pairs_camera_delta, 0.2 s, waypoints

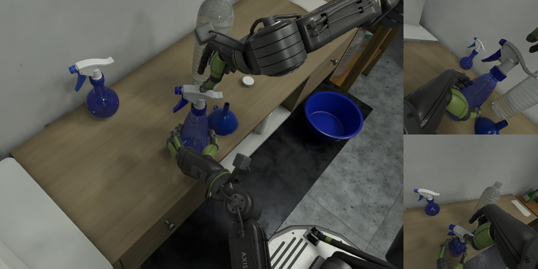R 4 -109 678, -42 52 74, -9 -84 54, 15, tips 15 29 124, 16 74 125, 7 44 65, -10 42 58, -22 41 52. L -14 -6 819, 3 -66 75, 99 10 5, 60, tips 15 -11 124, 22 -85 125, 5 -87 125, -12 -89 121, -27 -85 109. Camera 762, 9 -54 -83

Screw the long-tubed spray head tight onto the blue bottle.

R: position x=+0 y=-1 z=+2 rotation rx=+2.8 ry=-8.7 rz=-18.6 grip=+4 thumb thumb_x=+0 thumb_y=-6 thumb_z=+0 index index_x=-1 index_y=-3 index_z=+0 middle middle_x=+0 middle_y=-1 middle_z=+7 ring ring_x=+0 ring_y=-2 ring_z=+6 little little_x=+1 little_y=-1 little_z=+4 | L: position x=+0 y=+0 z=+1 rotation rx=-0.1 ry=+0.1 rz=-0.1 grip=-15 thumb thumb_x=+0 thumb_y=-20 thumb_z=-2 index index_x=-1 index_y=+8 index_z=+0 middle middle_x=+0 middle_y=+6 middle_z=+0 ring ring_x=+0 ring_y=+4 ring_z=+0 little little_x=+0 little_y=+0 little_z=+0
